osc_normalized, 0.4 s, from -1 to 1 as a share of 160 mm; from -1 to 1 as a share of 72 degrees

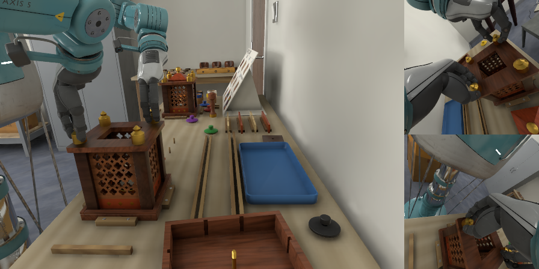R 318 -52 1003, 0 0 -100, -68 73 0, 17, tips 15 32 124, 24 63 125, 7 64 125. L 429 63 1000, 0 1 -100, -22 97 1, 17, tips 15 -31 124, 25 -63 125, 7 -63 124. Base. Camera 590 -494 1153, -9 94 -34, 100 8 -5

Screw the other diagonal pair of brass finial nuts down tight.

[-0.005, 0.000, 0.000, -0.001, -0.003, -0.580, 0.95, 0.000, 0.000, 0.000, 0.000, 0.000, 0.000, 0.000, 0.000, 0.000, 0.005, -0.001, 0.004, -0.005, 0.002, -0.580, 0.96, 0.003, -0.007, 0.000, -0.003, 0.008, -0.003, -0.003, 0.007, -0.004, 0.000, 0.000, 0.000]
